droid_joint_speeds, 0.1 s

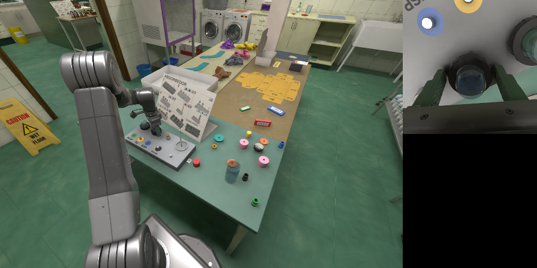R joints 39 54 68 0 58 -110, 487 -426 64, 0 0 -100, 95 -32 0, 67. Torso joints 472. Base. Head -52 45. Camera -118 -66 696, 43 -56 -71, -79 -62 0

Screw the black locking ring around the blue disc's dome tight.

[-0.01, 0.00, -0.01, -0.01, 0.01, -2.06, 0.39, 0.000, 0.000, 0.000, 0.00, 0.00, 0.00]
